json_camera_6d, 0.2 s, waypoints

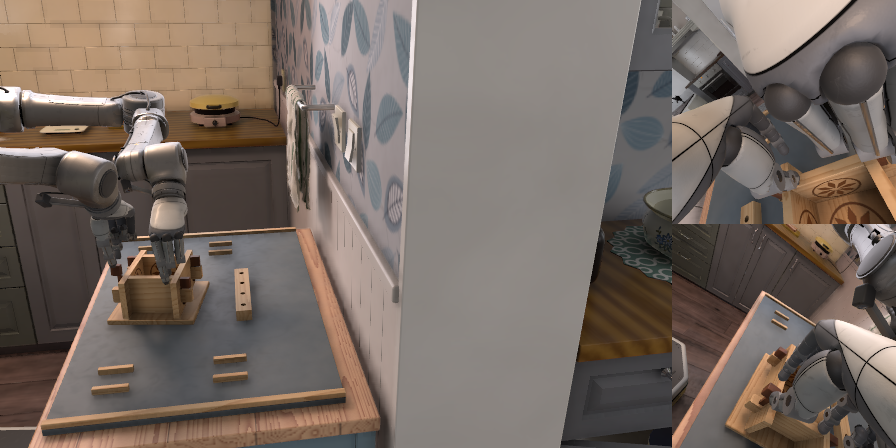R -443 65 1184, -2 91 40, -3 -40 91, 8, tips 16 34 133, 16 68 135, 7 47 70, -11 45 63. L -338 98 1176, 2 96 28, -22 -27 94, 13, tips 15 -30 135, 16 -71 136, 7 -47 80, -11 -43 71. Base. Camera 1467, 0 -93 -37
{"right": {"position": [-0.443, 0.065, 1.184], "rotation": [-0.999, -0.011, -0.036, -0.029, -0.403, 0.915], "gripper": 0.008, "thumb": [0.016, 0.034, 0.133], "index": [0.016, 0.068, 0.135], "middle": [0.007, 0.047, 0.070], "ring": [-0.011, 0.045, 0.063]}, "left": {"position": [-0.338, 0.098, 1.176], "rotation": [-0.975, 0.077, -0.207, -0.220, -0.266, 0.939], "gripper": 0.013, "thumb": [0.015, -0.030, 0.135], "index": [0.016, -0.071, 0.136], "middle": [0.007, -0.047, 0.080], "ring": [-0.011, -0.043, 0.071]}, "base": [0.000, 0.000, 0.000]}

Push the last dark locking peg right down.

{"right": {"position": [-0.440, 0.057, 1.182], "rotation": [-1.000, 0.004, -0.029, -0.029, -0.374, 0.927], "gripper": 0.009, "thumb": [0.016, 0.033, 0.134], "index": [0.017, 0.068, 0.135], "middle": [0.006, 0.047, 0.077], "ring": [-0.011, 0.043, 0.069]}, "left": {"position": [-0.338, 0.104, 1.179], "rotation": [-0.976, 0.075, -0.207, -0.219, -0.261, 0.940], "gripper": 0.016, "thumb": [0.014, -0.027, 0.135], "index": [0.016, -0.071, 0.135], "middle": [0.007, -0.047, 0.080], "ring": [-0.011, -0.043, 0.072]}, "base": [0.000, 0.000, 0.000]}
